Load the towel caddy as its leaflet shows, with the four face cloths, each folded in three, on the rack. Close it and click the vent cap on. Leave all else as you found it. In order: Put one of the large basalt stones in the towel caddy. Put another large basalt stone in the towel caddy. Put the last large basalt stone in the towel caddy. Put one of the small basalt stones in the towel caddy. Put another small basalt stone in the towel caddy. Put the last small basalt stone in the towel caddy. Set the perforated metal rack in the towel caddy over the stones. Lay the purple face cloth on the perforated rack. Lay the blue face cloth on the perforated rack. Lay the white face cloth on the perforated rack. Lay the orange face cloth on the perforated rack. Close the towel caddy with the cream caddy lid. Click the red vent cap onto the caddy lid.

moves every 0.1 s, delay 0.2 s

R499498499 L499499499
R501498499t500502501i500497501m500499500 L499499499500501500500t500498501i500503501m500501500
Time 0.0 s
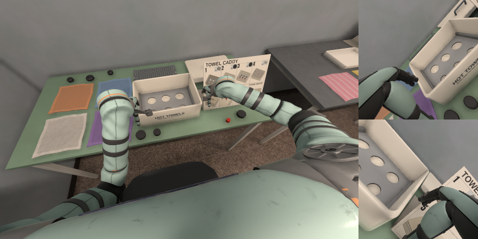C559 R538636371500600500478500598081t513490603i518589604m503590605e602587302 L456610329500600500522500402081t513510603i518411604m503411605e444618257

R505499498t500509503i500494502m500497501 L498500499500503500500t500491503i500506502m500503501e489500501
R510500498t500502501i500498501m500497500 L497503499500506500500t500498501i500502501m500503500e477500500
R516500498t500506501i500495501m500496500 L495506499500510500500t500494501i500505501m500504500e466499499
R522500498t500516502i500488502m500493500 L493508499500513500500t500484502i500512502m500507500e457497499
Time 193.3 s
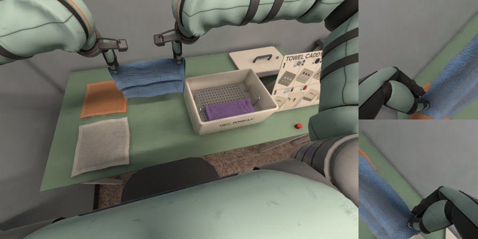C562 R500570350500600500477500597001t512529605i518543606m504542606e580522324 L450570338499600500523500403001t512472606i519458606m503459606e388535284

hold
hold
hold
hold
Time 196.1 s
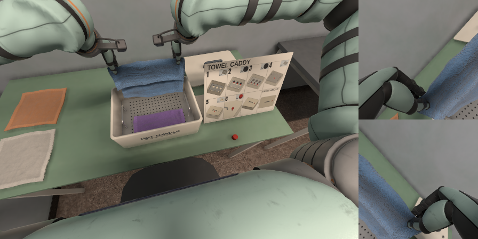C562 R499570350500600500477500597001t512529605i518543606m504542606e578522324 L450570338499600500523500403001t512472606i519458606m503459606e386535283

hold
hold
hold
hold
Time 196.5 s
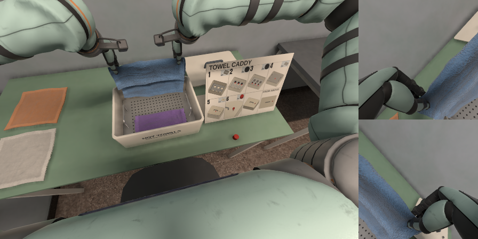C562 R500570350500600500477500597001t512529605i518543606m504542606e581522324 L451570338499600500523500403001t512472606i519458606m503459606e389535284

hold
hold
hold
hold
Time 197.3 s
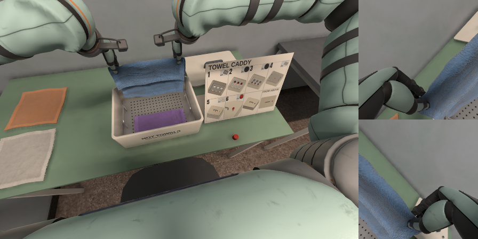C562 R500570350500600500477500597001t512529605i518543606m504542606e580522324 L450570338499600500523500403001t512472606i519458606m503459606e388535284

R500508501500499500500 L499509500
R499511502 L499511500500499500500
R499512502 L499512500
R500513501500499500500 L499513500
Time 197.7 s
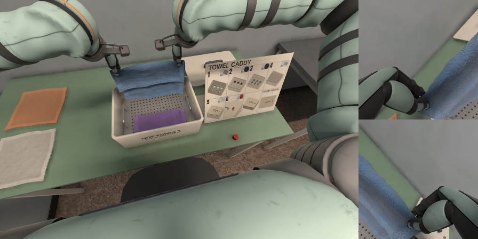C562 R499574351500600500477501597001t512529605i518543606m504542606e580525325 L450575338499600500524500403001t512472606i519458606m503459606e388537284

R500513501 L499514500500499500500
R499513501501499500500 L499513500
R499513501 L499513500
R499513501500499500500 L499513500
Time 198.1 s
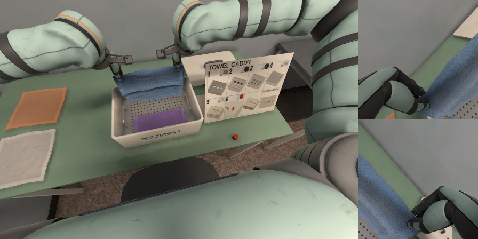C562 R499581352500600500475500597001t512529605i518543606m504542606e579529326 L450581339499600500525500403001t512472606i519458606m503459606e388542284

R499512502 L499514500500499500500
R500512502 L499513500
R500513501501499500500 L499513500
R500513501 L499513500501499500500
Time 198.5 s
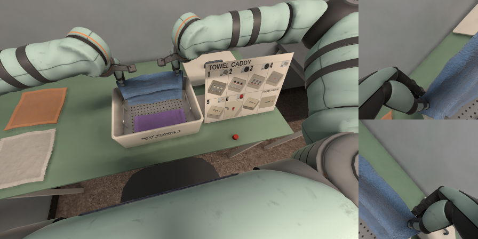C562 R498587353500600500475500597001t512529605i518543606m504542606e579533327 L449588339500600500526500403001t512472606i519458606m503459606e388546284

R500513501 L500513500
R500513500 L500513499
R500513499 L500514499
R500512499 L500514499
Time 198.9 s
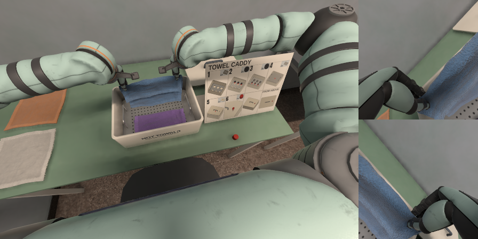C562 R498594354500600500474500597001t512529605i518543606m504542606e578538328 L449594340500600500527500404001t512472606i519458606m503459606e388551284

R501513499 L500513499
R501513499 L500513499
R500513500 L500513500
R500513501501500501500 L499513502501501500500
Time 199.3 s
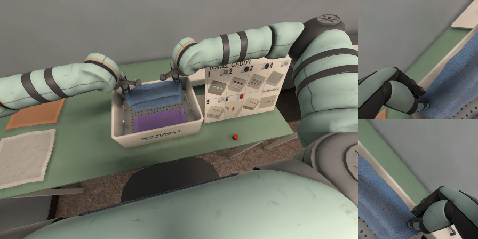C562 R498600354500600500474500596001t512529605i518543606m504542606e578542328 L449601340500600500527500404001t512472606i519458606m503459606e388555283

R500512502502500501500 L498512504502501500500
R499512504503500501500 L498511505503500501500
R499511506503500501500 L498510507504501501500
R499510506503501501500 L498510508504501501500
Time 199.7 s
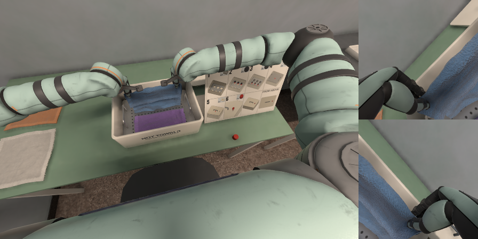C562 R498607355499600503474497596001t512529605i518543606m504542606e578547328 L449607342499600503526503404001t512472606i519458606m503459606e389560283

R499510506504501501500 L498510507504501501500
R499511506504501501500 L498509507504501501500
R499510507504501501500 L498510508504500501500
R499510507504501501500 L498510508504501501500
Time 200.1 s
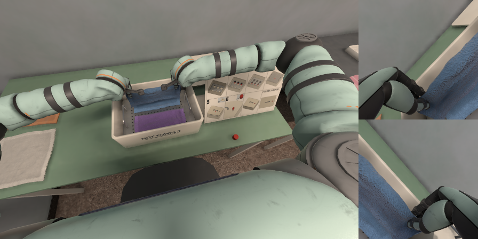C562 R497612359498600508475492597001t512529605i518543606m504542606e576552328 L448612346498600508525509403001t512472606i519457606m503459606e389564282

R499511506504501501500 L498510507504501501500
R498511506504501501500 L498510507504501501500
R498510506504501501500 L498509508504501501500
R499508506504500501500 L498508507504501501500
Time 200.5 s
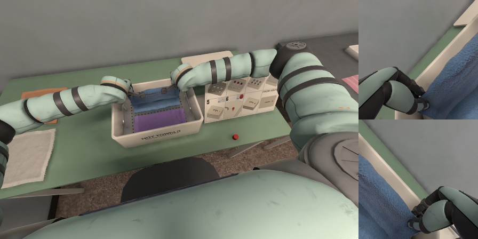C562 R496618362497599514477486596001t512530605i518543606m504543606e575557328 L447618350496599514523514404001t512472606i519457606m503459606e391568281

R500507505503500501500 L498507505
R500505503502500500500 L499505503502500500500
R500502501502500500500 L500502502502500500500
R500500500 L500500500
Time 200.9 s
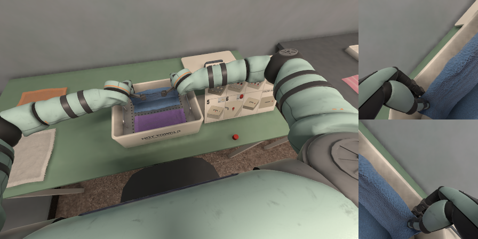C562 R495621365496598518477482596001t512530605i518543606m504543606e574560327 L446622353496598518522518404001t512471605i519457606m503459606e392570281

hold
hold
hold
R501499500501500501500 L499498500501500501500
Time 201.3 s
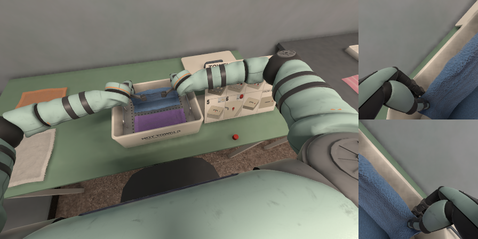C562 R495622366496598519477481596001t512530605i518543606m504543606e574561327 L446622354496598519522519404001t512471605i519457606m503459606e392571281

R500499501503501501500 L499498501503500501500
R500500502507501502500e499504499 L500499503506500501500
R501502501509500502500 L500501503508500502500
R502502496506500501500 L501502497507500502500
R503503491 L502503491
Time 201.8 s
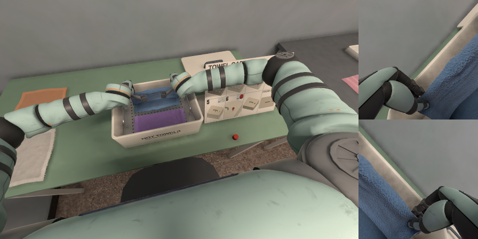C562 R495623367494596526479474594001t512530605i518543606m504543606e574563327 L446622355494597525522525406001t512471605i519457606m503459606e392573280

R503504489 L502504489
R503504489499500500500 L502504489499500500500
R503504490 L502504489
R503505490499500500500 L502505490498500500500
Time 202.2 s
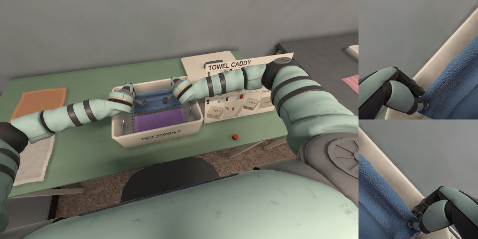C562 R496625363493596529479470593001t512530605i518543606m504543606e575566326 L446624352493595529522530407001t512471605i519457606m503459606e392576278

R503505491498500500500 L502505491498500500500
R503506491498500499500 L502506491
R503507491 L502507490499500499500
R502507491499500500500 L502507491498500499500
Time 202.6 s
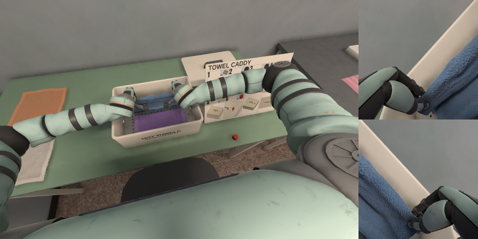C562 R497628360493596526479473594001t512530605i518543606m504543606e576568325 L447627348493596527522527406001t513471605i519457606m503459606e391578277

R502506491498500500500 L502506492
R502507492e499501500 L502507491499500500500e500501500
R502508493499499499500 L502508492498500500500e500501500
R502508494499500499500 L501508494
